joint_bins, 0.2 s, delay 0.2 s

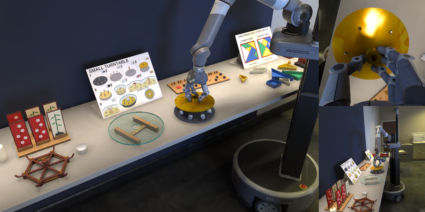R joints -32 56 11 96 -34 33 62, 506 362 102, 6 -1 -100, 98 -18 6, 34, tips 0 -26 175, 30 23 178, 0 32 179, -30 8 173. Torso joints 950. Base. Camera 79 1804 972, 35 -77 -53, -92 -40 -4

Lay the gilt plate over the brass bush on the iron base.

127 133 127 124 128 126 129 32 128 128 128 128 128 128 128 128 128 128 128 128 128 128 128 128
